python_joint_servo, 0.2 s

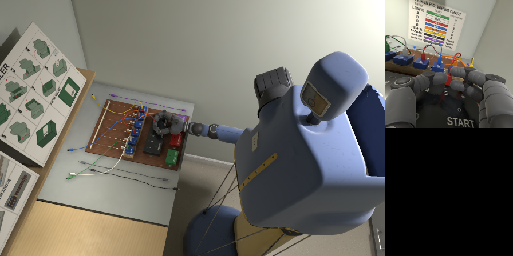R joints -33 1 24 108 -6 7 91, 506 -529 73, 96 -26 -11, -24 -95 20, 5, tips 0 -15 158, 15 12 160, -15 14 160. Torso joints 933. Base. Camera 511 478 1557, -13 -54 -83, -99 5 12
arm.servo_j([-0.573, 0.022, 0.424, 1.887, -0.109, 0.118, 1.584])
arm.gripper.move(0.005)
arm.move_thumb(0.000, -0.015, 0.158)
arm.move_index(0.015, 0.012, 0.160)
arm.move_middle(-0.015, 0.014, 0.160)
torso.move(0.933)
base.move(0.000, 0.000, 0.000)

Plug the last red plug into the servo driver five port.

arm.servo_j([-0.571, 0.023, 0.425, 1.879, -0.109, 0.123, 1.583])
arm.gripper.move(0.000)
arm.move_thumb(0.000, -0.011, 0.156)
arm.move_index(0.015, 0.008, 0.158)
arm.move_middle(-0.015, 0.011, 0.159)
